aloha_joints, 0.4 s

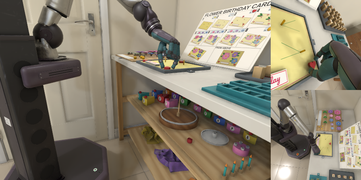R joints 42 27 -27 107 -38 18 51, 226 -491 806, -20 -6 -98, 10 -99 4, 15, tips 16 26 124, 15 67 126, 7 44 72, -10 41 65, -21 39 59. Torso joints 504. Base. Camera -352 -697 901, 81 50 -31, 52 -85 0
[0.730, 0.470, -0.469, 1.863, -0.661, 0.319, 0.885, 0.15, 0.016, 0.026, 0.124, 0.015, 0.067, 0.126, 0.007, 0.044, 0.072, -0.010, 0.041, 0.065, -0.021, 0.039, 0.059, 0.504, 0.000, 0.000, 0.000]

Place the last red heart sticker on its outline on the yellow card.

[0.500, 0.610, -0.618, 1.782, -0.815, 0.538, 0.983, 0.15, 0.016, 0.026, 0.124, 0.015, 0.067, 0.126, 0.006, 0.043, 0.074, -0.010, 0.040, 0.066, -0.021, 0.040, 0.059, 0.504, 0.000, 0.000, 0.000]
